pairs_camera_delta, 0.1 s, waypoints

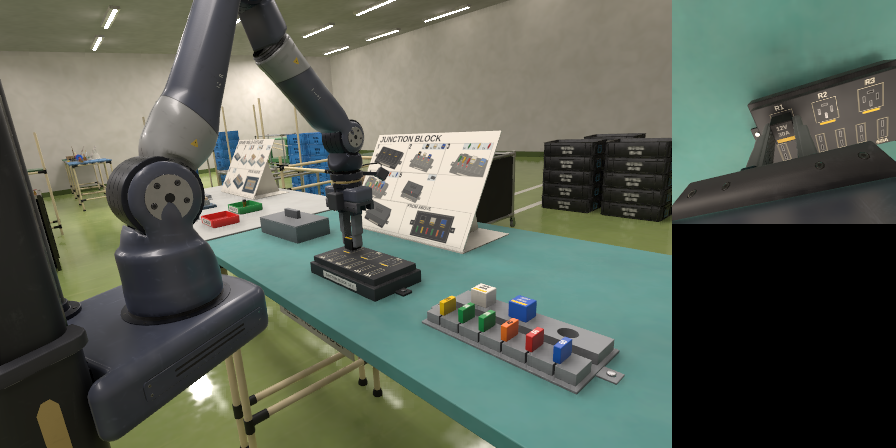R 36 35 876, 10 96 26, 59 16 -79, 26. Base. Camera 1173, -9 -96 -25

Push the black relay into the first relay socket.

position x=+1 y=+15 z=+4 rotation rx=-0.8 ry=-0.3 rz=+0.1 grip=-26 | base forward=+0 left=+0 turn_left=+0.0
